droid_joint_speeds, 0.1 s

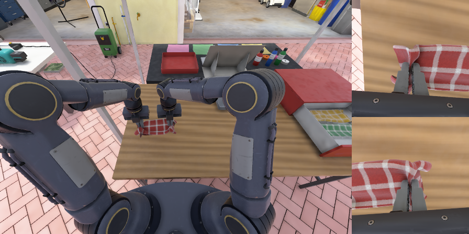R joints -35 44 -2 87 -17 63 38, 447 30 138, -2 -1 -100, 9 -100 1, 4. L joints -20 25 -14 105 -18 56 23, 434 183 138, -2 1 -100, 8 -100 -1, 5. Torso joints 465. Base. Head 0 52. Camera 49 1 693, 62 0 -78, 0 -100 0

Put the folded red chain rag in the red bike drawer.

[-0.01, -0.24, -0.01, 0.09, 0.02, 0.21, 0.00, 0.95, -0.18, -0.13, 0.06, -0.07, 0.01, 0.29, 0.10, 1.00, 0.000, 0.000, 0.000, 0.00, 0.00, 0.00]
